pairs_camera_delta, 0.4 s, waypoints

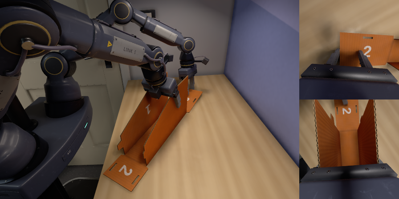R 61 6 673, 29 57 77, 84 23 -49, 94. L 203 -49 893, 17 91 38, -57 40 -71, 57. Base. Camera 477, -8 -84 -53

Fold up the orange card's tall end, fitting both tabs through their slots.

R: position x=+1 y=+3 z=+3 rotation rx=+0.0 ry=-0.2 rz=+0.2 grip=-1 | L: position x=-12 y=-26 z=-33 rotation rx=-1.8 ry=+3.8 rz=-12.5 grip=-2 | base forward=+0 left=+0 turn_left=+0.0
